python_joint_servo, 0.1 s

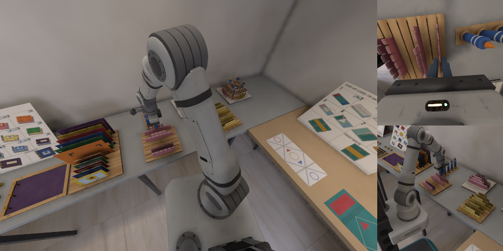R joints -29 28 112 0 39 110, 484 238 880, 0 0 -100, 99 16 0, 10. Torso joints 458. Camera -3 136 1482, 60 -12 -79, -19 -98 0
arm.servo_j([-0.510, 0.487, 1.963, 0.000, 0.689, 1.918])
arm.gripper.move(0.010)
torso.move(0.458)

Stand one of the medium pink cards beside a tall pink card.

arm.gripper.move(0.000)
